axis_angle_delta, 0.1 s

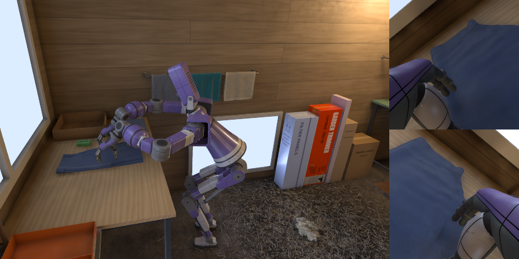R 662 157 49, 0 0 -100, 94 33 0, 70, tips 15 4 124, 21 89 125, 4 89 125, -12 90 121. L 602 330 48, 0 0 -100, -94 -33 0, 70, tips 15 -4 125, 21 -90 126, 4 -89 126, -12 -89 122. Base. Camera 26 1645 837, 5 -91 -40, -100 -6 2

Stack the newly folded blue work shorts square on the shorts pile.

right position: 0.2 0.0 -1.7; rotation: 0.36 -0.82 -0.44 0.1; gripper: 7.0; thumb: 0.0 0.0 0.0; index: 0.0 0.1 0.0; middle: 0.0 -0.1 0.0; ring: 0.0 0.0 0.0
left position: 0.2 0.0 -1.7; rotation: 0.02 -0.84 0.54 0.2; gripper: 7.0; thumb: 0.0 0.0 0.0; index: 0.0 0.0 0.0; middle: 0.0 0.0 0.0; ring: 0.0 0.0 0.0
base: 0.0 0.0 0.0
